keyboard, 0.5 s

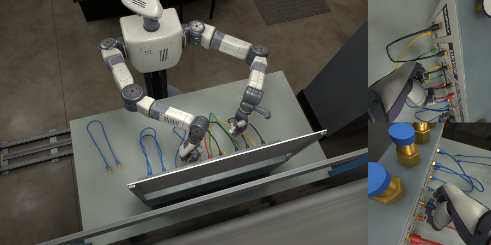R 75 1198 312, 41 85 -32, -91 37 -18, 4, tips 18 32 107, 18 56 108, 7 46 62, -10 43 55, -22 42 50. L 251 1148 419, -63 42 -65, -45 -88 -13, 15, tips 17 -26 106, 17 -68 108, 6 -44 75, -10 -40 66, -22 -39 59. Base. Camera 1350, 2 92 39, 100 -2 0

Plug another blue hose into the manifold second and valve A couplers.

R> x4 thumb -1 -3 2 index -1 2 3
